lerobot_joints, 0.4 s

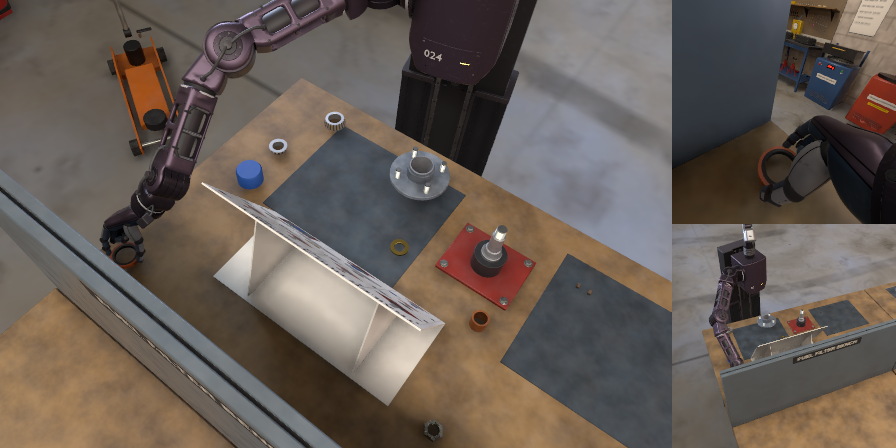R joints 76 46 -119 48 51 -37 132, 623 -480 21, 46 8 -89, 17 -99 0, 36, tips 13 6 105, 12 72 106, 5 37 57, -8 34 50, -18 34 46. Torso joints 735. Base. Camera 966 122 974, -51 -21 -84, -39 92 0
{"j1.pos": 76.3, "j2.pos": 45.5, "j3.pos": -118.9, "j4.pos": 47.8, "j5.pos": 51.4, "j6.pos": -36.9, "j7.pos": 131.5, "grip.pos": 45, "thumb_x.pos": 12.6, "thumb_y.pos": 5.6, "thumb_z.pos": 104.9, "index_x.pos": 12.3, "index_y.pos": 72.2, "index_z.pos": 105.6, "middle_x.pos": 5.0, "middle_y.pos": 36.9, "middle_z.pos": 56.6, "ring_x.pos": -8.0, "ring_y.pos": 34.2, "ring_z.pos": 50.2, "little_x.pos": -17.9, "little_y.pos": 33.9, "little_z.pos": 45.6, "t1.pos": 735.2, "forward.pos": 0.0, "left.pos": 0.0, "turn_left.pos": 0.0}

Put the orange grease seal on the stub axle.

{"j1.pos": 91.8, "j2.pos": 53.7, "j3.pos": -121.5, "j4.pos": 65.9, "j5.pos": 52.1, "j6.pos": -48.5, "j7.pos": 129.0, "grip.pos": 26, "thumb_x.pos": 13.9, "thumb_y.pos": 8.6, "thumb_z.pos": 104.9, "index_x.pos": 12.4, "index_y.pos": 69.3, "index_z.pos": 105.7, "middle_x.pos": 5.0, "middle_y.pos": 36.9, "middle_z.pos": 56.7, "ring_x.pos": -8.0, "ring_y.pos": 35.2, "ring_z.pos": 51.2, "little_x.pos": -17.6, "little_y.pos": 34.0, "little_z.pos": 45.6, "t1.pos": 738.1, "forward.pos": 0.1, "left.pos": -0.1, "turn_left.pos": 0.0}
